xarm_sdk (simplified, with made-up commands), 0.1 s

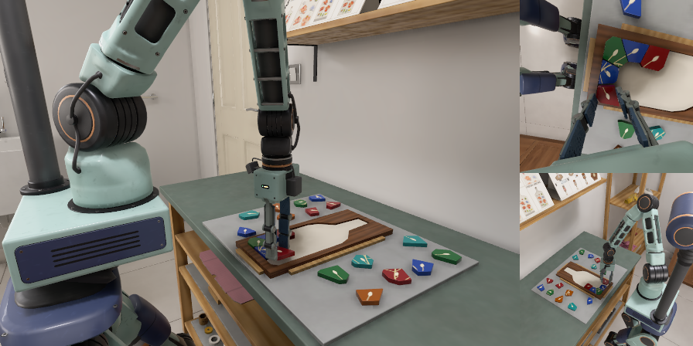R 342 -47 62, 0 0 -100, 89 46 0, 44. Base. Camera -7 -606 419, 46 84 -27, 87 -49 -3
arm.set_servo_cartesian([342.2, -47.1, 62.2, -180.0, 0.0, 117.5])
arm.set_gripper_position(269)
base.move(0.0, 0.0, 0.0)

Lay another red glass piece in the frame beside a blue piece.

arm.set_servo_cartesian([344.2, -46.2, 59.5, -180.0, 0.0, 118.1])
arm.set_gripper_position(229)
base.move(-0.1, -0.1, 0.0)
